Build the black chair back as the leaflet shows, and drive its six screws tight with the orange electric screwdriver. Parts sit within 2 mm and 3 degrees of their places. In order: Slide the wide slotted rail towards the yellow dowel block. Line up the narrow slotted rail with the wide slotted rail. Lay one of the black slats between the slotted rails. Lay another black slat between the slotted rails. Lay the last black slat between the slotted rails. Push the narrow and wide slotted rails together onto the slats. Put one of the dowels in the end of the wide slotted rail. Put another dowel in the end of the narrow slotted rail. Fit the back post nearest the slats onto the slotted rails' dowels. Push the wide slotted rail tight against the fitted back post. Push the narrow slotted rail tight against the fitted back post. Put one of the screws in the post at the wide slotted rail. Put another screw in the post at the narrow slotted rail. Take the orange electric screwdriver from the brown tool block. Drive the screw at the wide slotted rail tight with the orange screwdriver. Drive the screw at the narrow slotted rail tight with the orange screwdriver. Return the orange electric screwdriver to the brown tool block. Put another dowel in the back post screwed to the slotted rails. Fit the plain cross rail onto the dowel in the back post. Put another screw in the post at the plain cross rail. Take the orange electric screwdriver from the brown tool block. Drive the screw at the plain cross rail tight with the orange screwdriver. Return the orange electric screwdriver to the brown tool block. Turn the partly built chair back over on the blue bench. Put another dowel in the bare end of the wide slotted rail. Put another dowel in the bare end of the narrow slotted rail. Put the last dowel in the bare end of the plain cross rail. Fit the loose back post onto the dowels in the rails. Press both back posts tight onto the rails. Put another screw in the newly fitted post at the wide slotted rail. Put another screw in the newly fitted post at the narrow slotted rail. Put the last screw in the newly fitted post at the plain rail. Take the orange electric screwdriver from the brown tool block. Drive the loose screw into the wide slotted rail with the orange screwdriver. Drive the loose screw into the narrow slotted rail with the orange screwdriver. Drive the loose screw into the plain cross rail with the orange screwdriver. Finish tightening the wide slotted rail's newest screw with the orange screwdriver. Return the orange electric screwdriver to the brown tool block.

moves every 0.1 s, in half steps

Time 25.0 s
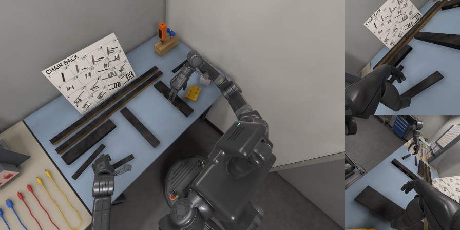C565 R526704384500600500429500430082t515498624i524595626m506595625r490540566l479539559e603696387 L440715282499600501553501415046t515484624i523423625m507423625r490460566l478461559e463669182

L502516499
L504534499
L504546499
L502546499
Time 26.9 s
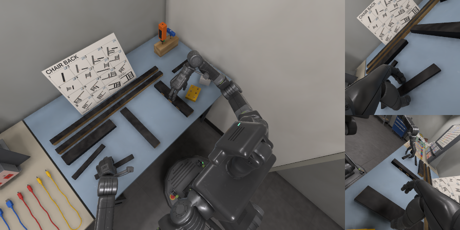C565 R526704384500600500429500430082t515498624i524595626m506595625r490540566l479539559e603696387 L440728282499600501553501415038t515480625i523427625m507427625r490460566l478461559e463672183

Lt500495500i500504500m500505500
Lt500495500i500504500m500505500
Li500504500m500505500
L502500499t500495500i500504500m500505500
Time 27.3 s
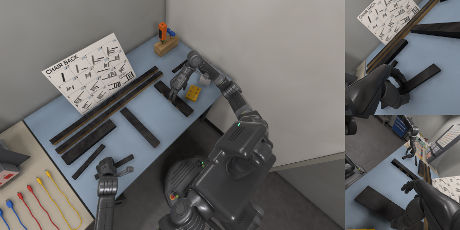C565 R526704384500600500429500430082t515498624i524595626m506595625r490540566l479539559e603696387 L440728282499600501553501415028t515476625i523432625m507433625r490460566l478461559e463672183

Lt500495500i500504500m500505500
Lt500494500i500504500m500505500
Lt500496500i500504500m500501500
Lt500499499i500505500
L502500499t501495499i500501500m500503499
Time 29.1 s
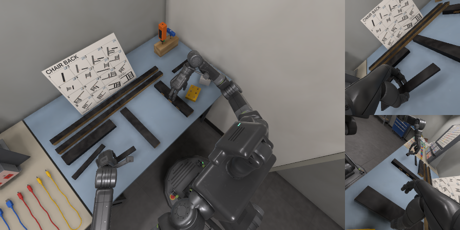C565 R526704384500600500429500430082t515498624i524595626m506595625r490540566l479539559e603696387 L447712290510599499558494418021t515472624i523436625m506436625r491459558l479459552e459676190

L565464582492482469500
L566468584493480466500e459536624
L567468583493480466500t500486496r500499499e467520623
L567468581494480468500
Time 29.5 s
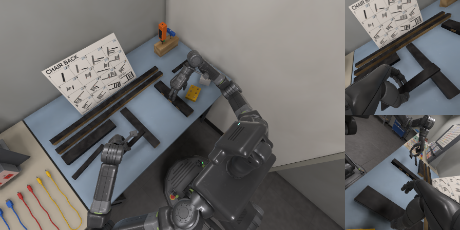C565 R526704384500600500429500430082t515498624i524595626m506595625r490540566l479539559e603696387 L462705307534594497565475428021t515472624i523436625m506436625r490458557l478459551e450684215

L567472581494482468500
L564470580494482468500
L566472579494482468500
L568474579494482470500
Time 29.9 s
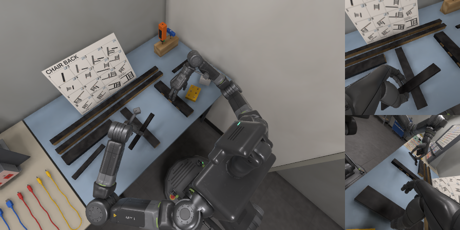C565 R526704384500600500429500430082t515498624i524595626m506595625r490540566l479539559e603696387 L476699324555584499566456439021t514472624i523436625m506436625r490458556l478459551e449686239

L570486578495486483500
L574500578497492499500
L573516570500498517500
L563526555503504529500
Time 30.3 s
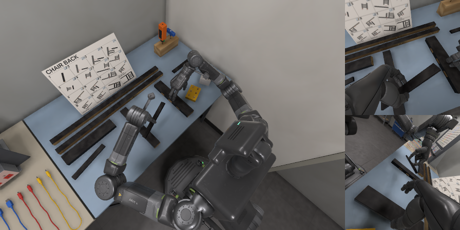C565 R526704384500600500429500430082t515498624i524595626m506595625r490540566l479539559e604696387 L491701340553585500570457443021t514472624i523436625m506436625r490458556l478459551e453685259

L552532539505508535500
L541534527504510537500
L537536522504512537500
L534534521504512537500e519490542
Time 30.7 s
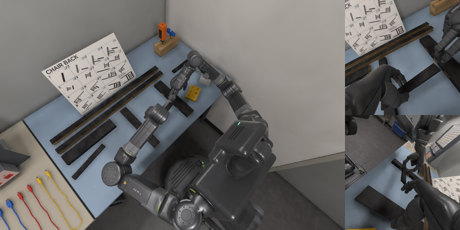C565 R526704384500600500429500430082t515498624i524595626m506595625r490540566l479539559e604696387 L499709346528596499574478436021t514472624i523436625m506436625r490458556l478459551e458685270

L536536520504512537500e521490541
L535538518504512537500e524488544
L530540516504510531500e519480538
L521546509503506525500e515484526
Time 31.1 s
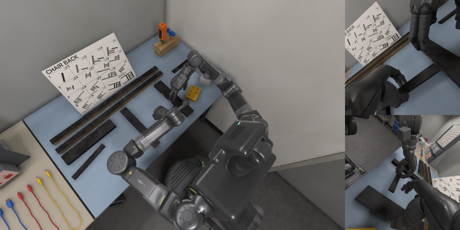C565 R526704385500600500429500430082t515498624i524595626m506595625r490540566l479539559e604696387 L505718350504600500572497430021t514472624i523436625m506436625r490458556l478459551e462681279

L510546503502504516500
L503544497
L500530496
L499512496
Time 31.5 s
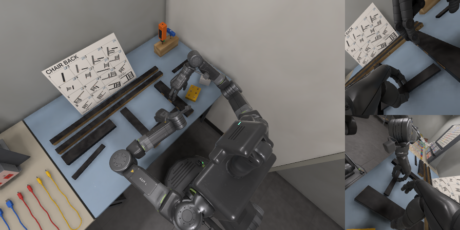C565 R526704384500600500429500430082t515498624i524595626m506595625r490540566l479539559e603696387 L505726351499600501571501429021t514472624i523436625m506436625r490458556l478459551e464683280

hold
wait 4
L499498496
hold
L499498496
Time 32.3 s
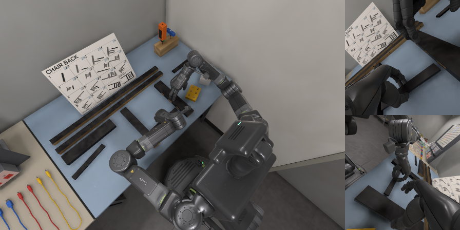C565 R526704384500600500429500430082t515498624i524595626m506595625r490540566l479539559e604696387 L505726350499600501571501429021t514472624i523436625m506436625r490458556l478459551e464684280

hold
hold
L497496493500502500500
L494494490500504500500
L494496490
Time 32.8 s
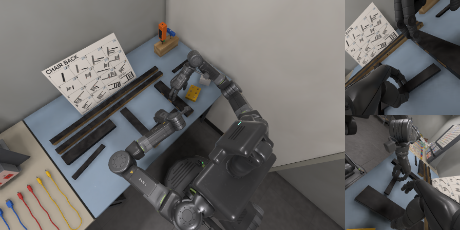C565 R526704384500600500429500430082t515498624i524595626m506595625r490540566l479539559e604696387 L504726350499600501570501428021t514472624i523436625m506436625r490458556l478459551e463683278

L494500491500502500500
L497502493
L498502494
L498502494
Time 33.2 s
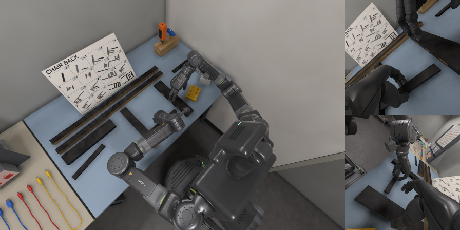C565 R526704384500600500429500430082t515498624i524595626m506595625r490540566l479539559e604696387 L504726349499600501569501428021t514472624i523436625m506436625r490458556l478459551e462684277

L496504495
L495500493
L494498491
L492496490
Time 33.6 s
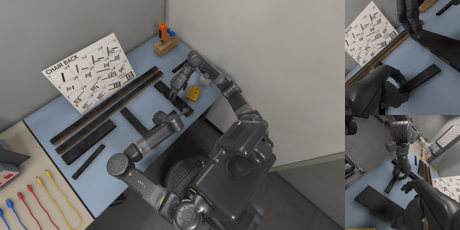C565 R526704384500600500429500430082t515498624i524595626m506595625r490540566l479539559e604696387 L503727348499600501569501428021t514472624i523436625m506436625r490458556l478459551e461684276

L491496488
L494496490
hold
hold
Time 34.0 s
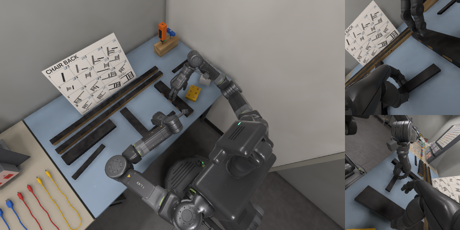C565 R526704384500600500429500430082t515498624i524595626m506595625r490540566l479539559e604696387 L501727346499600501569501428021t514472624i523436625m506436625r490458556l478459551e460684274

hold
Lt500493499i499503499m500504499
Lt499500500i500501500m500501500
Lt500501500i500499500m500499500
Lt500501500i500498500m500498500
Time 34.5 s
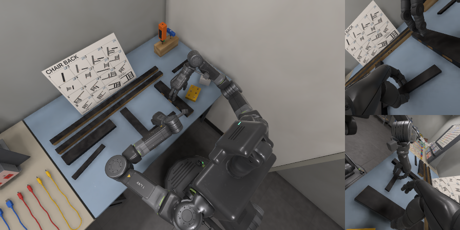C565 R526704384500600500429500430082t515498624i524595626m506595625r490540566l479539559e604696387 L501727346499600501569501428024t514474625i523435625m506436626r490458556l478459551e460684274

Lt500501500i500497500m500497500
Lt500502500i500497500m500497500
Lt501507499i500491500m500491499r500501502l500501501
Lr500502506l500502505
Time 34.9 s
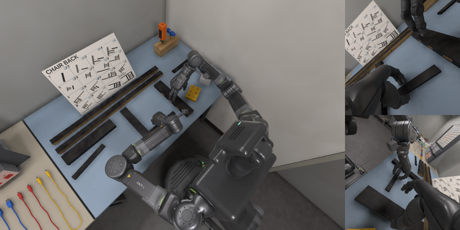C565 R526704384500600500429500430082t515498624i524595626m506595625r490540566l479539559e604696387 L501727346499600501569501428035t515478624i523429625m506429625r490458557l478459552e460684274

Lt501505500
hold
Lr500500502
Lr500500502l501500502
Lr500500502
Lr500500502
Lr500500502l500500502
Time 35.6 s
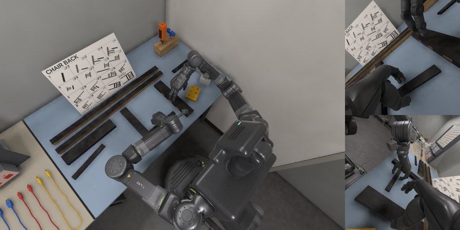C565 R526704384500600500429500430082t515498624i524595626m506595625r490540566l479539559e604696387 L501727346499600501569501428042t515482625i523425625m506425625r490460565l479461559e460684274

Lr500500502
hold
R501496497503502501500 L499484496
R502492499505508502500 L496458495e494472502
R504488500506514504500 L476444484500498500500t500502500i500498501m500498501
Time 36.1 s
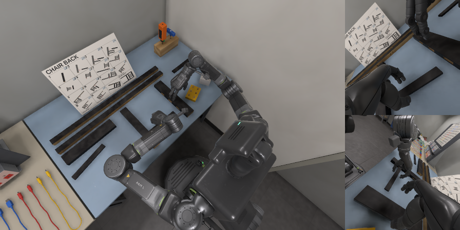C565 R527703385499600502426500432082t515498624i524595626m506595625r490540566l479539559e604696387 L500721346499600501569501428042t515482625i523425625m506425625r490460566l478461559e460682274

R507484502509522505500 L447450465500496500500
R510480503510530504500 L421468447500496500500i500498500m500498500
R510478503511532506500 L407484440500496500500
R510478504514534507500 L405494439500494500500e462490399
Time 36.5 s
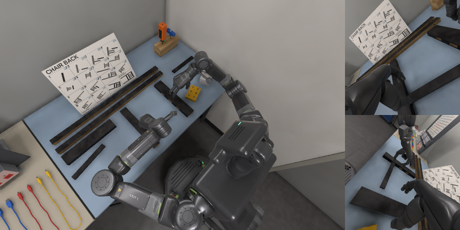C565 R528700386496599510414502449082t515498624i524595626m506595625r490540566l479539559e610695387 L484716336499600501572501430046t515484625i523423625m506423625r490460566l479461559e452678260

R510478504514534507500 L405498439500494500500e470488398
R510478504514534507500 L405498439500494500500e478488395
R510478504514532507500 L407498438500494500500
R509482505511528506500 L404496437500494500500
